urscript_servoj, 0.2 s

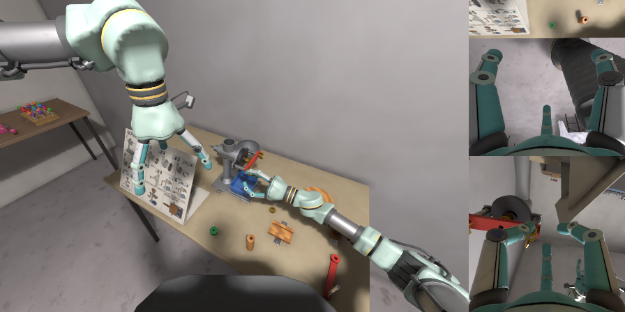R joints 35 37 -55 89 -35 23 2, 578 -50 963, 50 86 -1, -81 47 34, 41, tips 0 -31 147, 24 14 146, -24 14 147. L joints 123 37 -97 114 -97 111 -50, 398 147 1200, 0 0 -100, 0 -100 0, 142, tips 0 82 147, 71 -41 147, -71 -41 147. Torso joints 424. Base. Camera 111 1 1469, 76 1 -65, 1 -100 0
servoj([0.6127, 0.6401, -0.9549, 1.5577, -0.6169, 0.3994, 0.0292]) # right
rq_move(181) # right
set_thumb([0.000, -0.031, 0.147]) # right
set_index([0.024, 0.014, 0.146]) # right
set_middle([-0.024, 0.014, 0.147]) # right
servoj([2.1527, 0.6390, -1.6913, 1.9952, -1.6883, 1.9439, -0.8690]) # left
rq_move(0) # left
set_thumb([0.000, 0.082, 0.147]) # left
set_index([0.071, -0.041, 0.147]) # left
set_middle([-0.071, -0.041, 0.147]) # left
set_torso([0.424])
set_base([0.000, 0.000, 0.0000])

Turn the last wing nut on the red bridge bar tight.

servoj([0.6239, 0.6690, -0.9907, 1.6449, -0.5900, 0.3246, 0.1089]) # right
rq_move(183) # right
set_thumb([0.000, -0.028, 0.147]) # right
servoj([2.1532, 0.6400, -1.6906, 1.9973, -1.6880, 1.9439, -0.8676]) # left
set_base([0.000, 0.000, 0.0001])
